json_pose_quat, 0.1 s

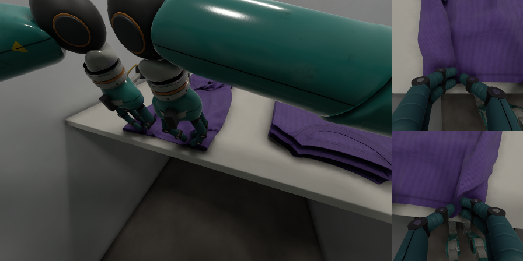R 435 76 30, 31 -9 -95, 1 -100 9, 8, tips 0 -13 145, 12 12 146, -12 12 146. L 466 214 33, 34 0 -94, -26 -96 -10, 3, tips 0 11 145, 12 -9 146, -12 -10 146. Base. Head 10 38. Camera 193 15 247, 78 14 -62, 17 -99 0
{"right": {"position": [0.435, 0.076, 0.030], "rotation": [0.045, 0.987, 0.011, 0.156], "gripper": 0.008, "thumb": [0.000, -0.013, 0.145], "index": [0.012, 0.012, 0.146], "middle": [-0.012, 0.012, 0.146]}, "left": {"position": [0.466, 0.214, 0.033], "rotation": [0.026, -0.975, 0.139, -0.170], "gripper": 0.003, "thumb": [0.000, 0.011, 0.145], "index": [0.012, -0.009, 0.146], "middle": [-0.012, -0.010, 0.146]}, "base": [0.000, 0.000, 0.000], "head": [0.173, 0.665]}

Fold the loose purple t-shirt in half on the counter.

{"right": {"gripper": 0.016, "thumb": [0.000, -0.018, 0.145], "index": [0.012, 0.017, 0.146], "middle": [-0.012, 0.017, 0.146]}, "left": {"position": [0.466, 0.213, 0.033], "gripper": 0.011, "thumb": [0.000, 0.016, 0.146], "index": [0.012, -0.014, 0.147], "middle": [-0.012, -0.015, 0.147]}}
